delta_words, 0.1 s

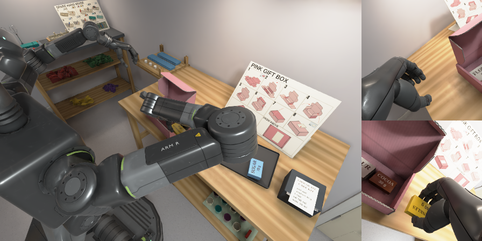R -19 581 524, 1 100 1, 78 -1 62, 37, tips 16 21 124, 21 73 126, 4 73 125, -13 73 121, -27 69 109. L -269 463 872, 22 97 -8, -86 15 -48, 34, tips 15 -22 125, 21 -72 126, 4 -71 125, -13 -72 122, -28 -74 109. Base. Camera 1530, 0 72 70, 100 0 0

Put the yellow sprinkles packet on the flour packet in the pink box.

R left 42 down 2 away 51 tipaway 0 close 15t501518496i500489498m500494499r500498500l500500500 L down 1 away 1 close 1t500500499i500500499m499500500r500501500l500500500
